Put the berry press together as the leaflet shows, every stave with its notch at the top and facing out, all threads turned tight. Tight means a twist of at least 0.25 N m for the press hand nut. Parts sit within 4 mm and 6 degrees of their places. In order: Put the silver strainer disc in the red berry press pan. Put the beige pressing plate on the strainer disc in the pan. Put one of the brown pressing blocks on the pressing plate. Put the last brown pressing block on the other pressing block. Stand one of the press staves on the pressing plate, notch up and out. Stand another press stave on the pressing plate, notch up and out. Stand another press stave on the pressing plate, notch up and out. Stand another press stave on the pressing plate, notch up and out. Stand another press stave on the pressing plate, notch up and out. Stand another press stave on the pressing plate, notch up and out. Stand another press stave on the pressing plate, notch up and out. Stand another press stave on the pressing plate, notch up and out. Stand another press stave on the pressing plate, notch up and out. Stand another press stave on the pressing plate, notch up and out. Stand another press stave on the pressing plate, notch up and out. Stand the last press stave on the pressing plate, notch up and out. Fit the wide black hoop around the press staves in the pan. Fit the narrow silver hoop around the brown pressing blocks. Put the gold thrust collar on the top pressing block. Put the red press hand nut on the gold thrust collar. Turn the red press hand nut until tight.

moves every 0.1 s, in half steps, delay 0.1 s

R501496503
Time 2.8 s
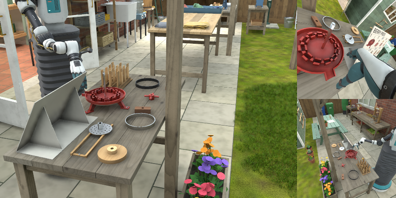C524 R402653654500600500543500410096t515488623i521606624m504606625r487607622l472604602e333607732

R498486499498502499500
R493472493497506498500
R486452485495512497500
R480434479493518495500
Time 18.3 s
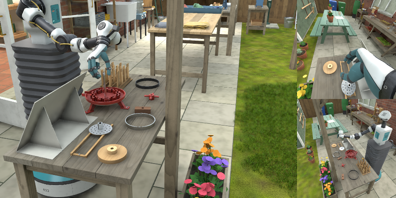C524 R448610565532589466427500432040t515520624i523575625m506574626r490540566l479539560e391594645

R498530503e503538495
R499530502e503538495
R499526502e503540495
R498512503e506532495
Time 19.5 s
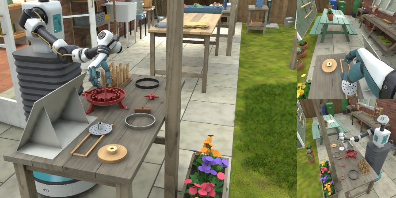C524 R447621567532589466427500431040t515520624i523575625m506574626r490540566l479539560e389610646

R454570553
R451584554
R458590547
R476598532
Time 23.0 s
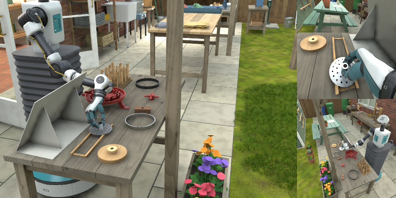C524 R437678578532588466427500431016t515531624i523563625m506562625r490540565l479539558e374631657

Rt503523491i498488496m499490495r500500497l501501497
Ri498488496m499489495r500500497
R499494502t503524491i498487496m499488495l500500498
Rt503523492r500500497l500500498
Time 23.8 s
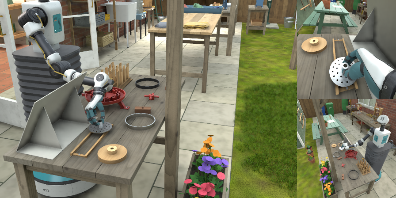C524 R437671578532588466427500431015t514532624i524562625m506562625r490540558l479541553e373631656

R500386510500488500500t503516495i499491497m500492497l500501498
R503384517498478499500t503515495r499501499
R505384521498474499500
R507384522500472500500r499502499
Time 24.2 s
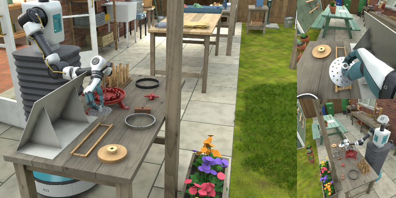C524 R438648581537588470437500422016t514532624i524563625m507562625r490541556l478542551e371632655

R509382523500470500500
R509386523500468500500
R509384523500468500500
R509382523500468500500
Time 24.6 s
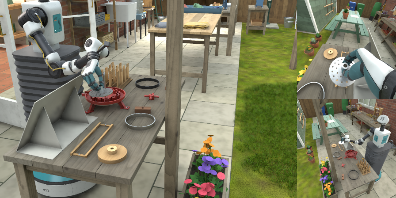C524 R440628585542588478454500411016t515532624i524563625m507562625r490543556l478542551e373629653

R509392526498466499500
R511410527498462499500
R511436527500462500500
R510460528500462500500
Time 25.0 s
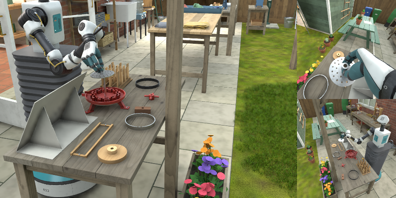C524 R443607591546588491481500402016t515532624i524563625m507562625r490543556l478542551e378623648

R511478530501460498500t504516495
R512488528501460498500
R512492528498462499500
R512496528498462499500
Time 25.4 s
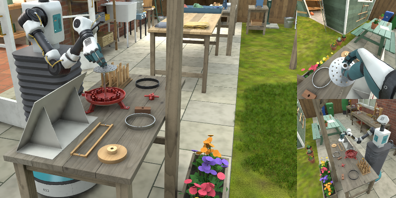C524 R446605597547588504509500400016t516531624i524563625m507562625r490543556l478542551e375623645

R511496530500460500500
R512494528500460500500
R512494528500460500500
R514494529501462498500
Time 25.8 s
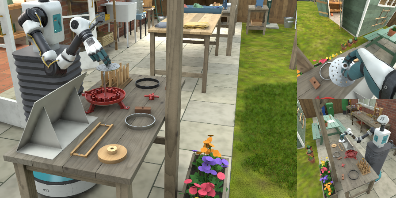C524 R449605603543588517537500407016t516531624i524563625m507562625r490543556l478542551e371623641

R514494529501462498500
R514494529498462499500
R512494528498460499500
R514494529500460500500
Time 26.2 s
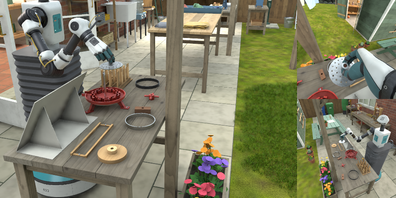C524 R452605609537588529562499422016t516531624i524563625m507562625r490543556l478542551e368622636

R512494528500462500500
R514494529501462498500
R512492525501466498500
R510492521500474500500
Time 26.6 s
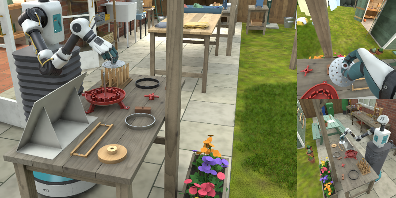C524 R454605614528588538581500441016t516531624i524563625m507562625r490543556l478542551e368619633

R505494513498484499500
R502496508
R498496503500498500500
R498494503
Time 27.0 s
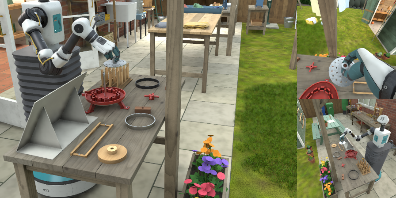C524 R455605616525588540585499447016t516531624i524563625m507562625r490543556l478542551e369618633

Rt501516495
B496501500
B486504500
B471509500
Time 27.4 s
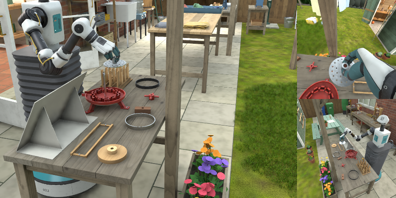C524 R454605616525588540585500447016t515531624i524563625m507562625r490543556l478542551e367618634

B457513500
B449516500
B446516500
B449515500
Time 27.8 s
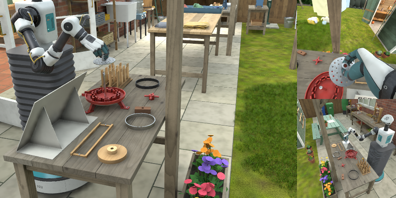C524 R434604630526588540585499447016t515531624i524563625m507562625r490543556l478542551e349618646

B457513500
B470510500
B485505500
hold
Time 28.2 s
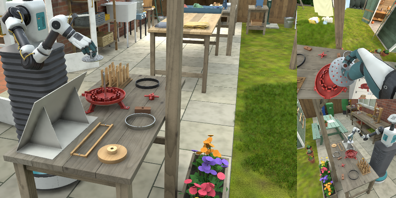C524 R422604638526588540585499447016t515531624i524563625m507562625r490543556l478542551e338618654

Rt503516495
hold
hold
hold
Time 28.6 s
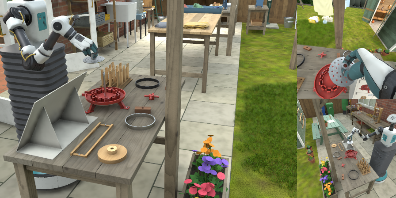C524 R425605636525588540585500447016t515531624i524563625m507562625r490543556l478542551e338618654

hold
hold
hold
hold
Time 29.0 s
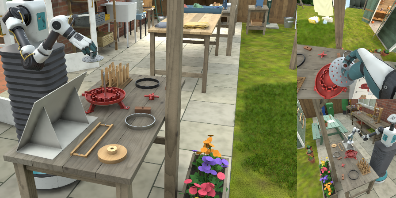C524 R424605637525588540585500447016t515531624i524563625m507562625r490543556l478542551e338618654

hold
R498510503
R498528503
R500550500
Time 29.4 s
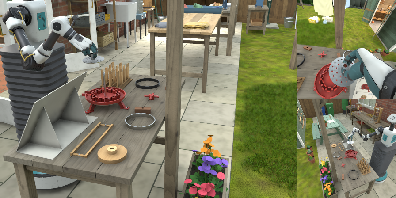C524 R424608637525588540585500447016t515531624i524563625m507562625r490543556l478542551e336620655

R503560499
R502556501
R501538503
R499516502
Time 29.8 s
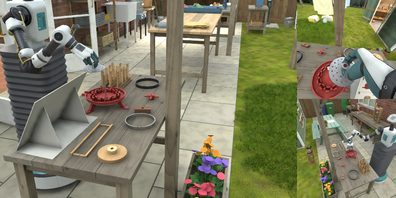C524 R425620637525588540585500447016t515531624i524563625m507562625r490543556l478542551e332625657

hold
R499494502
hold
hold
hold
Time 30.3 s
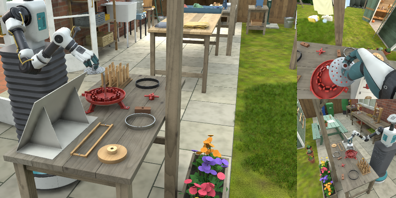C524 R425621636525588540585500447016t515531624i524563625m507562625r490543556l478542551e331625657

R510498524497500501500
R522502546494500501500
R536504568493500503500
R541508574492500504500
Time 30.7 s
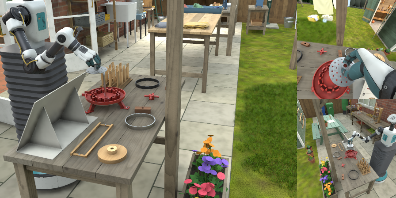C524 R428622642525589538585499447016t515531624i524563625m507562625r490543556l478542551e335627663

R534516564493500503500
R521522544t504516495
R508524520497500501500
R500520507
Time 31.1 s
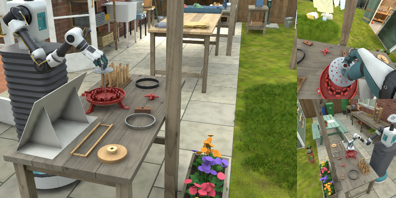C524 R434626653523591535585499447016t516531624i524563625m507561625r490543556l478542551e344630679

R499518502
R498520503
R498534503
R498552503
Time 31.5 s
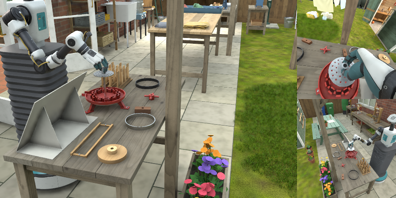C524 R434632653523591534585498447016t516531624i524563625m507561625r490543556l478542551e343632681

R499570502
R499580502
R498582503t501516495
R498580503
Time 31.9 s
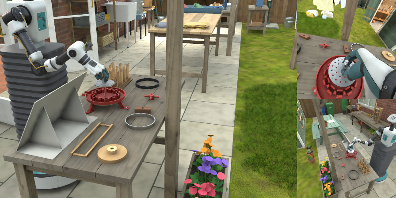C524 R434650653523591534585499447016t516531624i524563625m507561625r490543556l478542551e336637684

R499574502
R499564502
R498544503
R498528503
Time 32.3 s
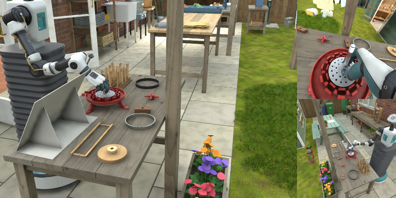C524 R434665654523591534585499447016t516531624i524563625m507561625r490543556l478542551e333639686

R499510502
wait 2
R499498502t501508498i499496499m500497498
Rt499500500i500499500m500499500
Rt500498500i500502500m500502500
Rt500496500i500504500m500504500
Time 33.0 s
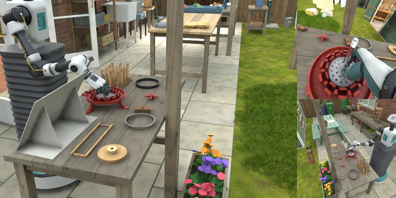C524 R434666653523591534585498447017t516530624i524563625m507562625r490543556l478542551e332639686

Rt500490500i500511500m500513500r500499502l500499501
Rt500479500i500521500m500520500r501497503l501497503
Rt500483500i500517500m500519500r500498506l500499504
Rm499511500r500499504l500499503
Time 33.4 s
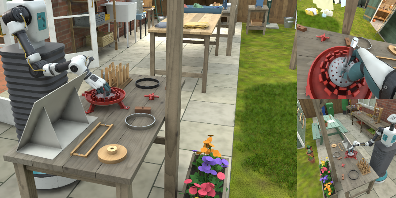C524 R434667653523591534585498447047t515516624i524578626m507577625r490541558l478540553e332639686

Rr500500503l500501504
Rr500500502l501499504
Rr500500502l501499504
Rr500500502
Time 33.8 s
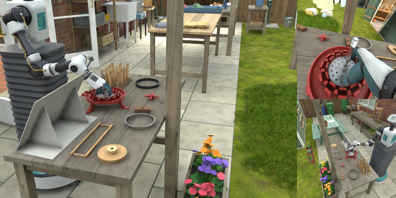C524 R434666653523591534585498447060t515509624i524584625m506584625r490540562l478540557e332639686

Rr500500502
Rr500500502
Rr500500502
hold
R499484502
R499464502501500498500
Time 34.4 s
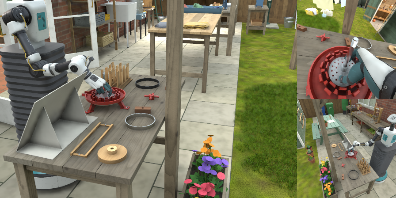C524 R434666653523591534585499447060t515509624i524584625m506584625r490540566l479539559e332639686

R497436498
R494412491
R492396487
R490394486
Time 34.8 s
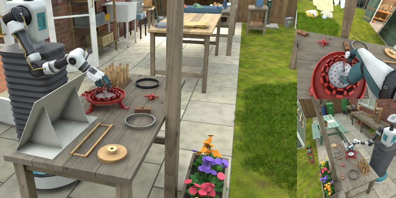C524 R433650652524591535585498447060t515509624i524584625m506584625r490540566l479539559e335637682

R487394487
R487396484
R478402473
R460418456499500502500
